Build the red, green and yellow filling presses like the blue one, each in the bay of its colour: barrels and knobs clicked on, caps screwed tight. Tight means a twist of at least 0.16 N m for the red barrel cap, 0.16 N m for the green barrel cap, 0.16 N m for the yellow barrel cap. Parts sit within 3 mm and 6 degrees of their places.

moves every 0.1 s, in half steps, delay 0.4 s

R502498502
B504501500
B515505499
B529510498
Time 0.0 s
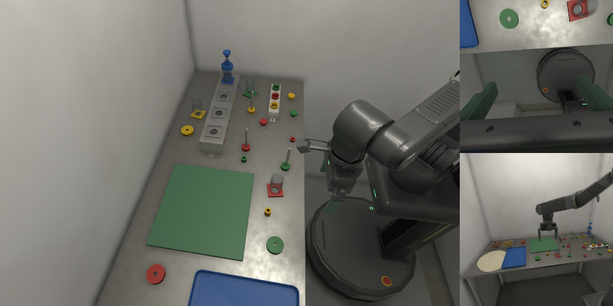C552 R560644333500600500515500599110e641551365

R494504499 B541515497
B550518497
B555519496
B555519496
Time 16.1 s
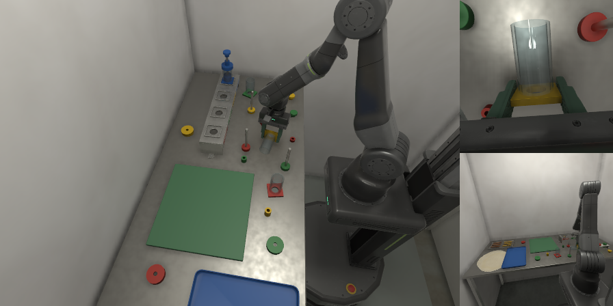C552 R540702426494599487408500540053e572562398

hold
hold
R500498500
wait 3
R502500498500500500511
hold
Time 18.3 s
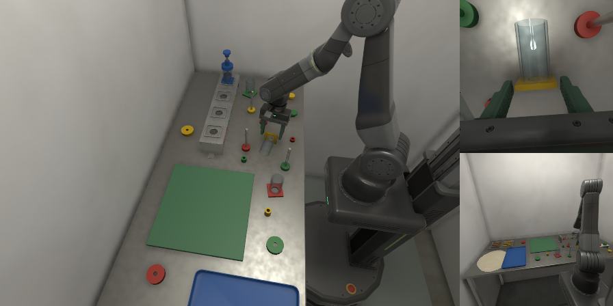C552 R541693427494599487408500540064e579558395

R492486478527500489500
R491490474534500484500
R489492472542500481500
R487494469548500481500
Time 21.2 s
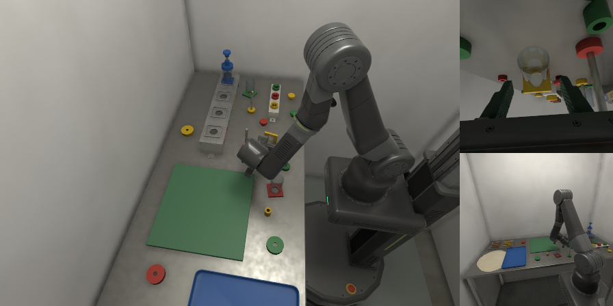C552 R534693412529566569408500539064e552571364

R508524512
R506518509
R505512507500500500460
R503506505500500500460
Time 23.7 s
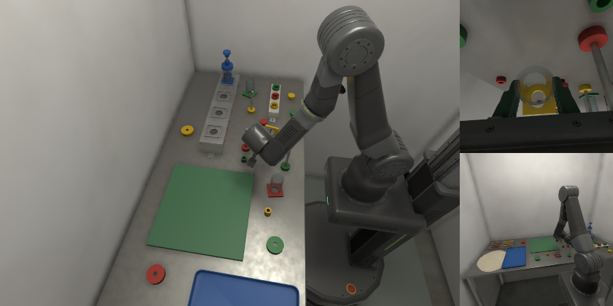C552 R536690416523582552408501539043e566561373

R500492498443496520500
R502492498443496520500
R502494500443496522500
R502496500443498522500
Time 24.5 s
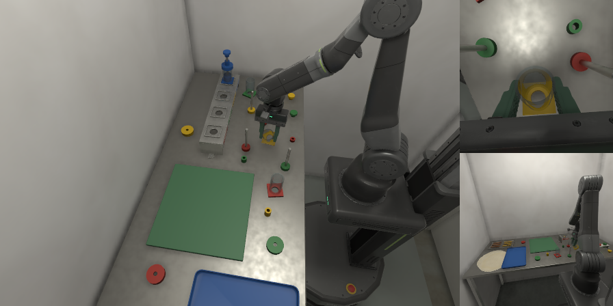C552 R536687415492596473406501534043e581557393

R501522496476500510500
R501530494489500504500
R503530496
R502518498500500500500
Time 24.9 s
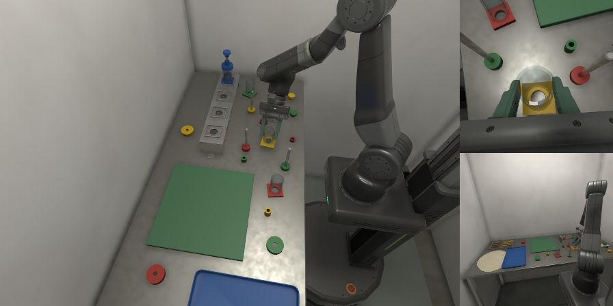C552 R536687417480577439405500532043e576565410

R502506498
hold
hold
hold
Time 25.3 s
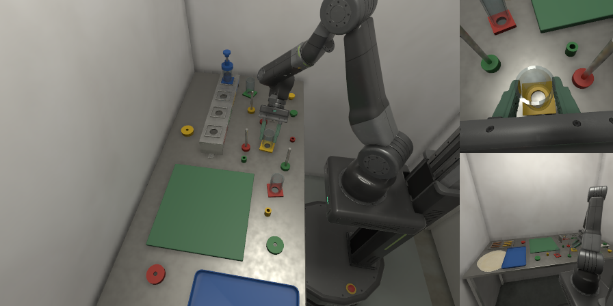C552 R536693416478571433405500532043e572569416

hold
R501498496
hold
R501498496
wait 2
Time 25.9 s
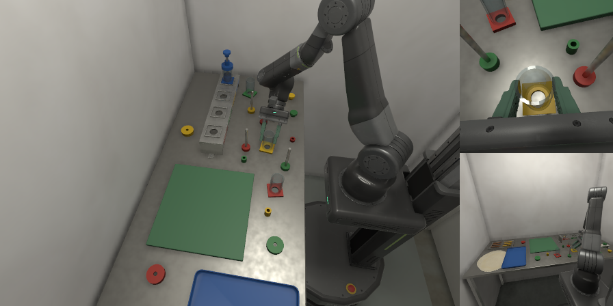C552 R536693416478571433405500532043e572569416

hold
R502498498500500500513
hold
hold
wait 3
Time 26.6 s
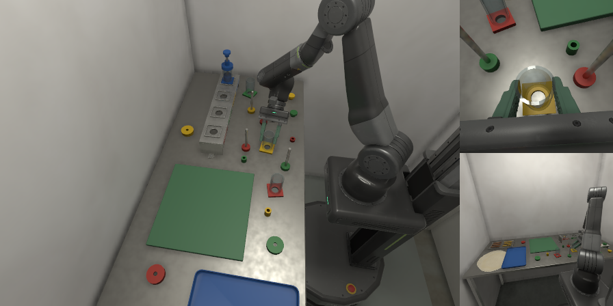C552 R536693416478571433405500532043e572569416

R502496500
R505488507
R507482516
R509476520
R509468520
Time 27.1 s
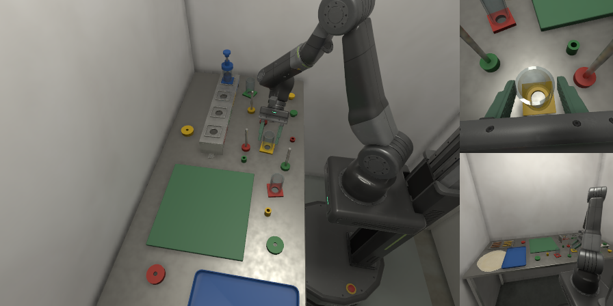C552 R536693416478571433405500532056e572569416

R508458514
R505458507506500499500
R502470502517500495500
R500480498528500491500
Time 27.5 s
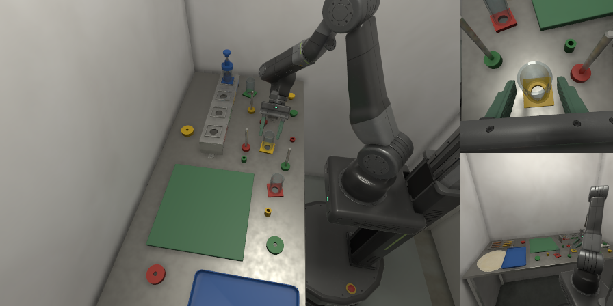C552 R537688420478571433405500532056e576567415

R500482498537500489500
R502484498541500487500
R501488496541500487500
R499492494535500488500
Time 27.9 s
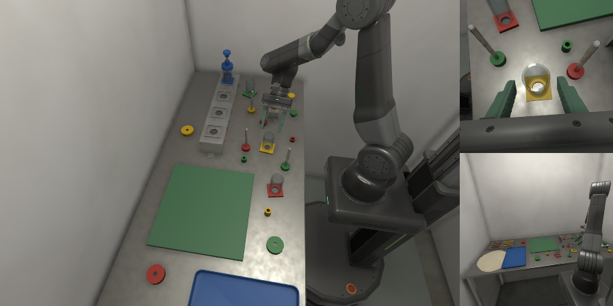C552 R538681422480579442405500532056e581561407

R499494494528500489500
R499496496526500491500
R499498494526500493500
R499498492524500492500
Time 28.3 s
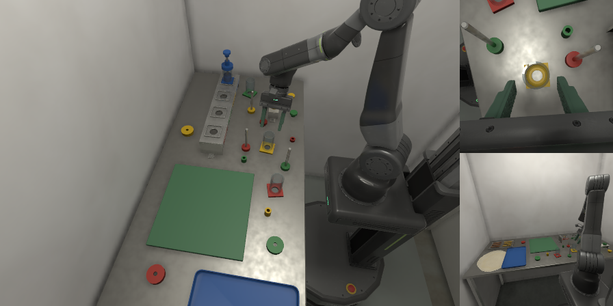C552 R538678421488594467405500532056e587555393

R498498491524500492500
R498498489522500492500
R498498489520500493500
R499500492515500497500
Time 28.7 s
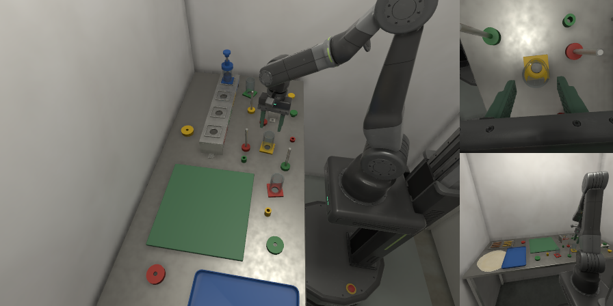C552 R537678420495599485405500532056e589553386

hold
hold
hold
hold
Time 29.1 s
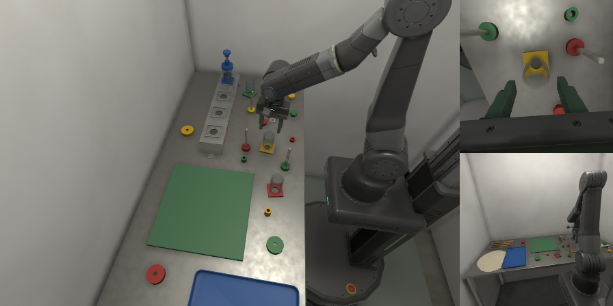C552 R537678418500600500405500532056e590552382

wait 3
R502514500
R502530502
R502544502
R502548500
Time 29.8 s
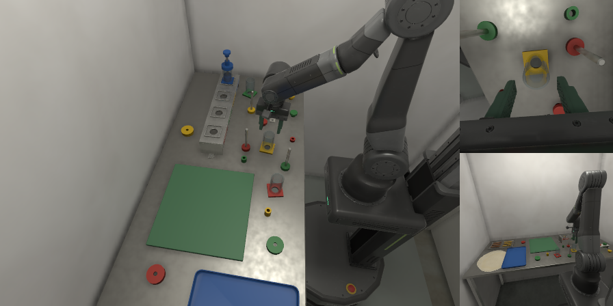C552 R537678418500600500405499532056e590552382

R502544498
R502534498
R500516498
R500504500
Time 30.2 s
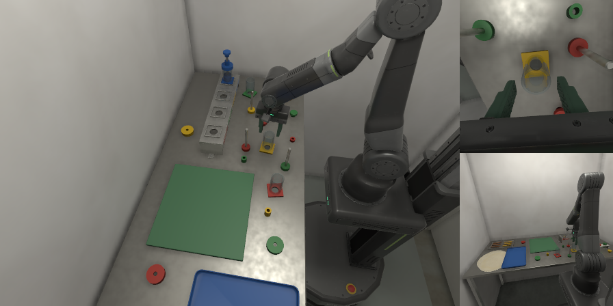C552 R537685419500600500405500532056e583555384

hold
R502498498500500500460
R500498498500500500460
R500498498500500500460
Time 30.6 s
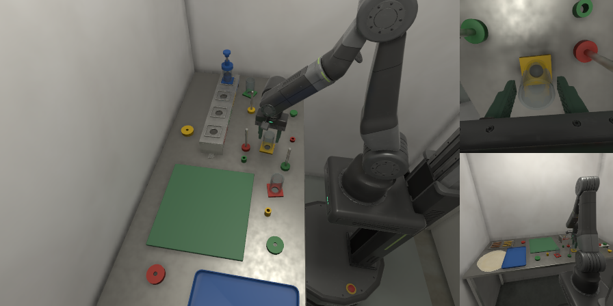C552 R537691418500600500405500532056e579557386

R502500500500500500460
R502500500500500500490
R502500500500500500490
R500500498500500500490
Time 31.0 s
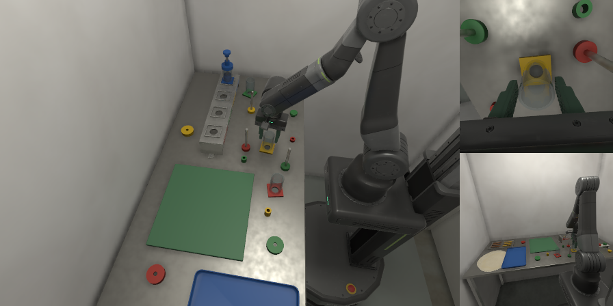C552 R537691418500600500405500532043e579556386

hold
hold
R502500500
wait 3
R500484498
R500466502
R492448513500502500500
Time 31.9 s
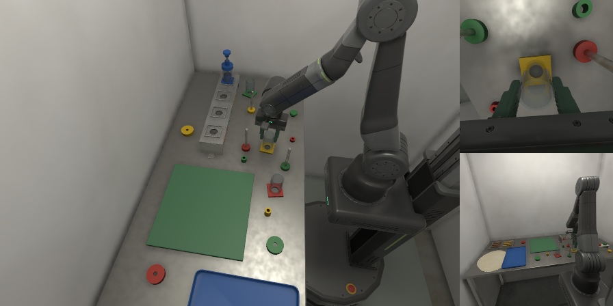C552 R537691418500600500405500532043e579556386

R480440529500506500500
R461438556500522500500
R445442577500540500500
R437448588500556500500
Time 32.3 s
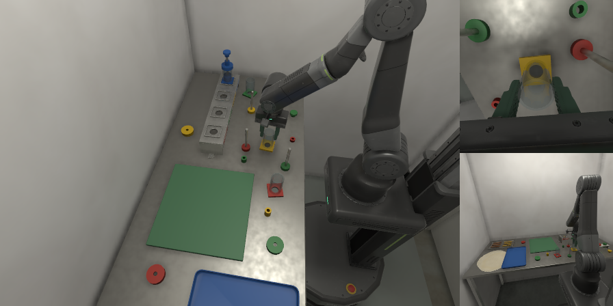C552 R536685420500600500405500532043e583555384

R435454590500566500500
R437460588500572500500
R440468584502574500500
R442476585502574500500
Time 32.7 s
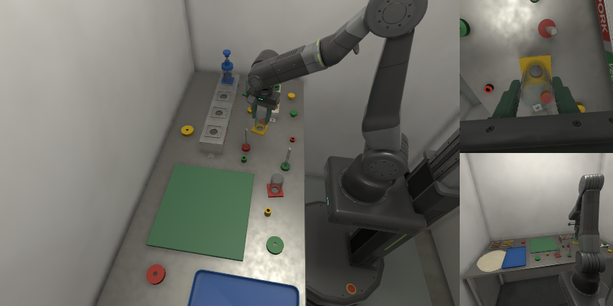C552 R525672435500600500418500557043e582556389

R440484584502572500500
R437492588500572500500
R434498591500570500500
R439504586502556500500
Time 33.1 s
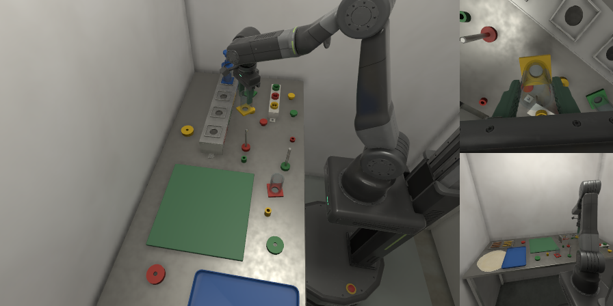C552 R511665454500600500460500591043e572562399

R448508574502540502500
R464514550502522502500
R481518527
R492512509
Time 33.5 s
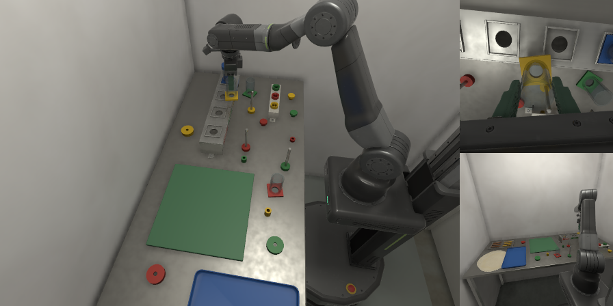C552 R497665473501600500508500600043e559575412

hold
hold
hold
hold
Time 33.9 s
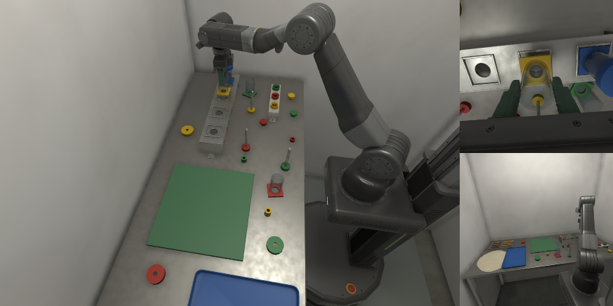C552 R492669481500600500518500598043e553582417

R501496496
hold
R501496496
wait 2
R503502496
R503510496
R503514496
R503514496
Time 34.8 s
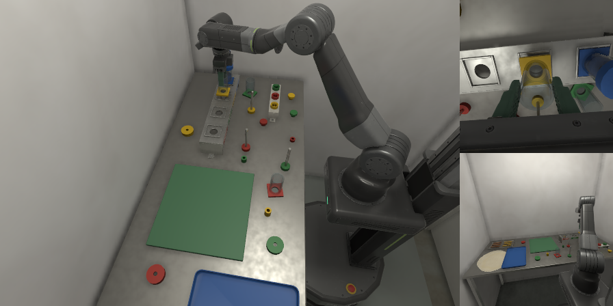C552 R492668481500600500518500598043e553582417

R503514496
R500516498
R500518498
R502526498
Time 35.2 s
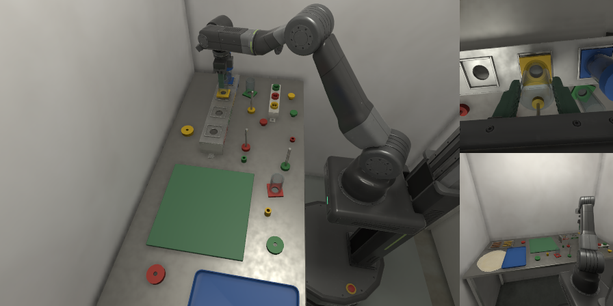C552 R492671481500600500518500598043e553583417

R502532498
R503534496
hold
R503534496
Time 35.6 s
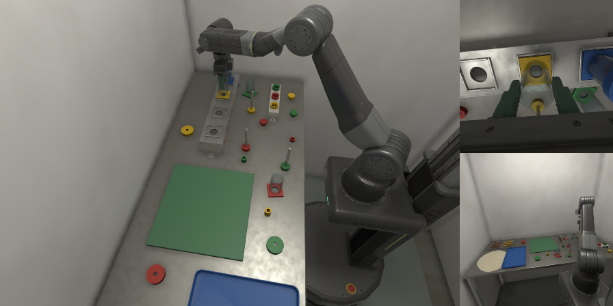C552 R492674481500600501518499598043e552584418

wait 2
R503524496
R503514496
R503502496
R503492496
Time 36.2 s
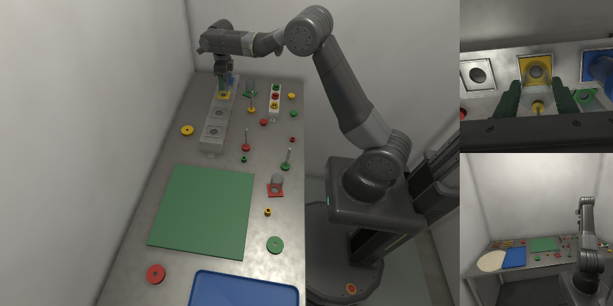C552 R492674481499600501517500598043e552584418

R503490496
hold
hold
R503496496500500500500
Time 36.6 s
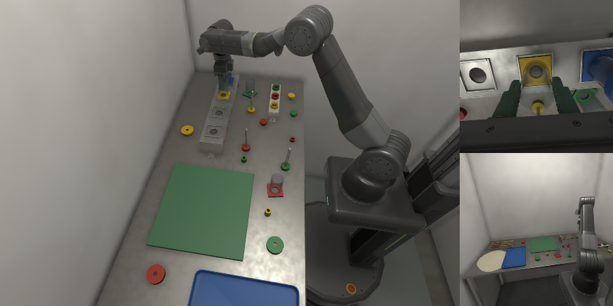C552 R492674481500600500518500598043e553583417

hold
hold
hold
R502498498
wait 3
R502498498500500500517
hold
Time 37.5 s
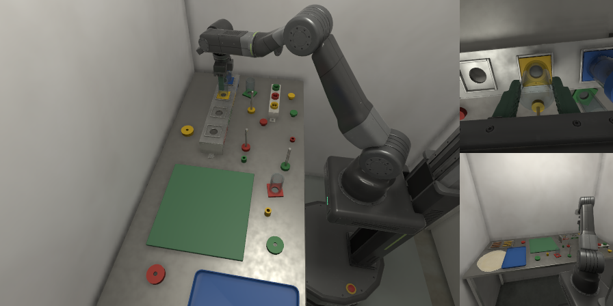C552 R492674481500600500518500598043e553583418

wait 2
R501498496
R501498496
R501494496
R502476498
R505456497
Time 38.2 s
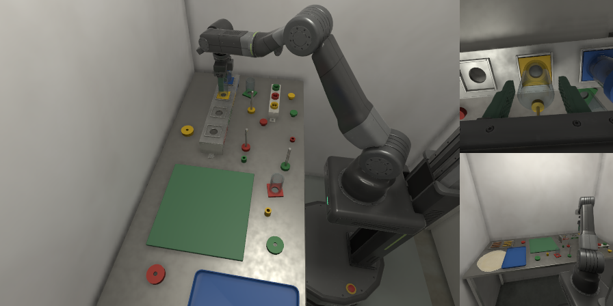C552 R492674481500600500518500598060e553583418

R511442496
R523440494500502500495
R541456489500510500500
R559478487500518500500
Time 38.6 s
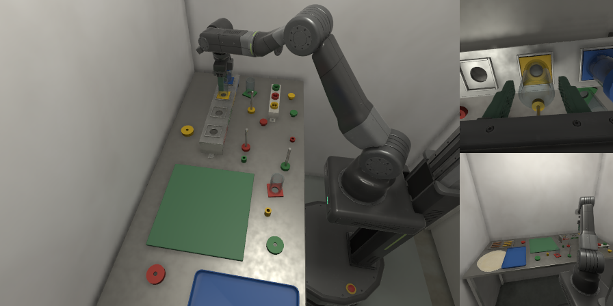C552 R492671481500600500518500598060e554582417

R580496484500530500500
R597506479498544500500
R610516476498558500500
R620524476500566498500
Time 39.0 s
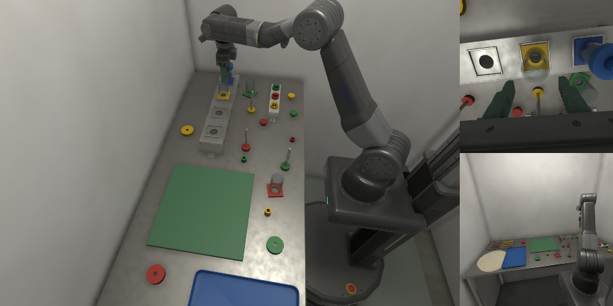C552 R498660479500600500522500597060e561575414

R625528474500568498500
R621530474500562500500
R606538477500544500500
R585548481500526498500
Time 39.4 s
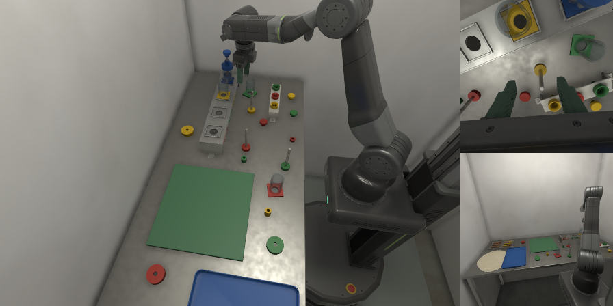C552 R520663476499600500556500583055e574565409

R549560489500512498500
R519564495
R505556497
R502538498
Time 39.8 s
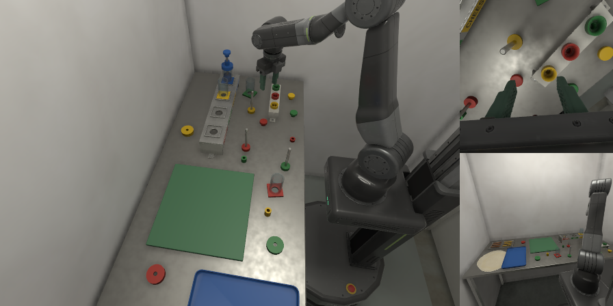C552 R544671471499600500583500555055e585559406

R500518498
hold
hold
R502500498
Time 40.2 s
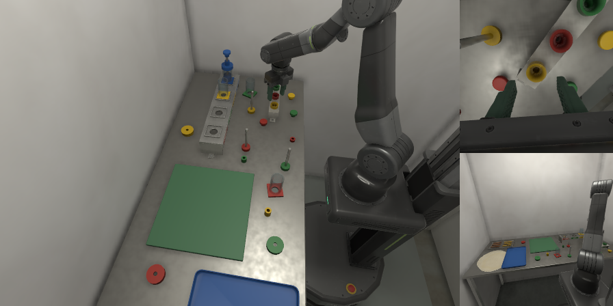C552 R548684470500600500585500552055e581562411

R502516498
R501530496
R500536498
R500532498
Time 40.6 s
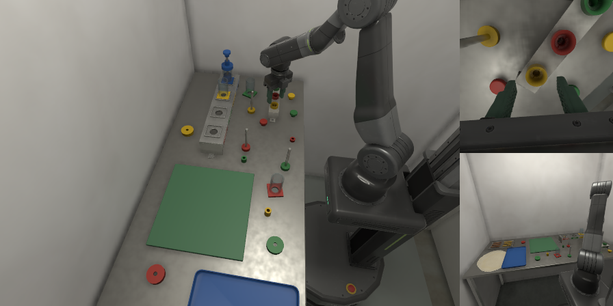C552 R548686470500600500585500552055e581563411

R502520498
hold
hold
R500498498500500500460
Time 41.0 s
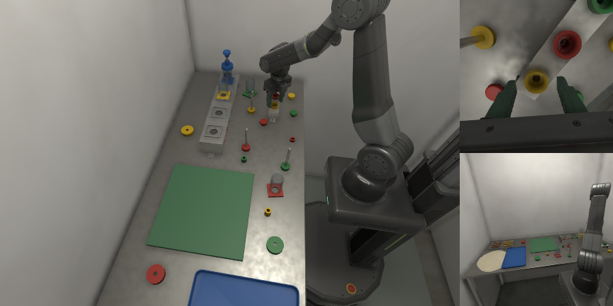C552 R548692470500600500585500552055e578566414

R500498498500500500460
R500498498500500500460
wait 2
R500498498500500500462
hold
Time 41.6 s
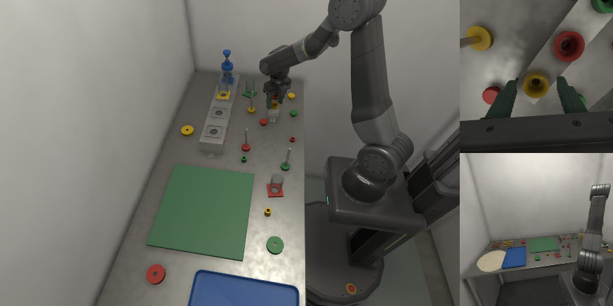C552 R548693470500600500585500552055e577566415

hold
hold
hold
hold
hold
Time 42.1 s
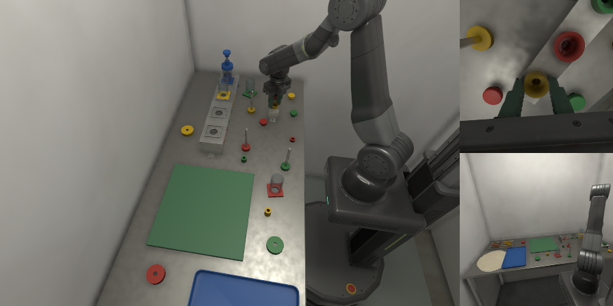C552 R548693470500600500585500552034e577566415

R503482496
R501460496
R496430499
R488410500
R477408502500496500500
R467418504500494500500
R458432506500490500500
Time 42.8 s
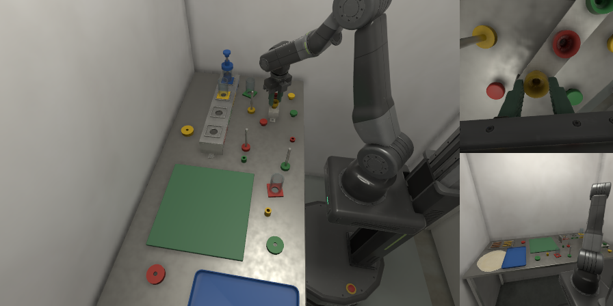C552 R548685470500600500585500552034e581563411

R454440508500482500500
R435438510500470500500
R414434514500456502500
R393442519500442500500
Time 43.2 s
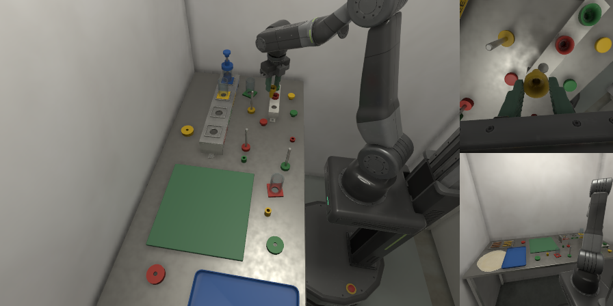C552 R541667471500600500583500556034e584559405

R384454521500432500500
R387468520500434500500
R395478517500444502500
R412492514500458502500
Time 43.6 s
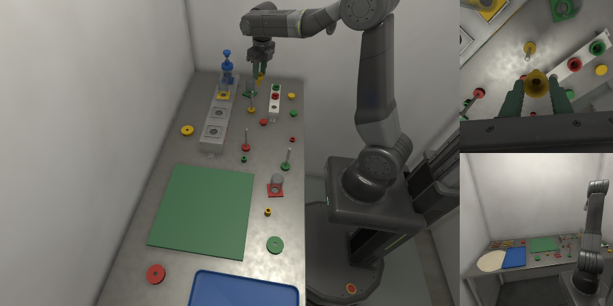C552 R523654475500600500561500579034e577563407

R431506512502472502500
R450528507502486502500
R467548504
R483550503
